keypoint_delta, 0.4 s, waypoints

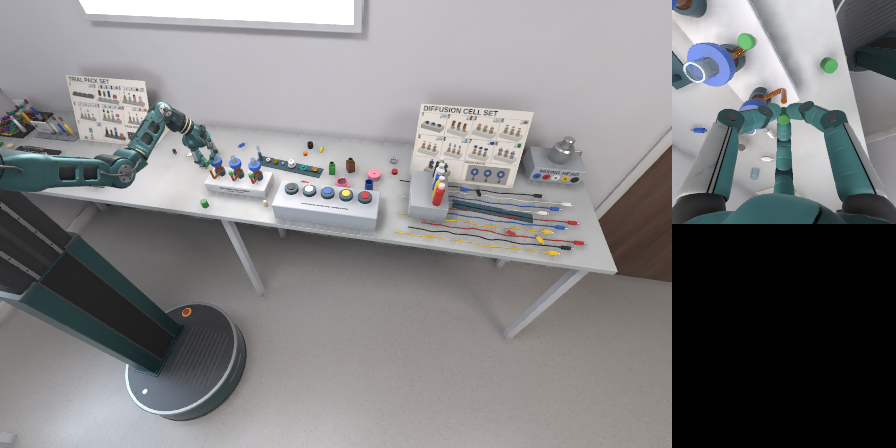R -537 827 976, 0 100 0, -94 0 -34, 10, tips 0 -13 152, 10 6 152, -13 7 152. Base. Camera 986, -3 79 62, 100 3 0

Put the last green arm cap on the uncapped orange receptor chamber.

R500528501490500495510500501t500514493i482490488m518489489 B500500501
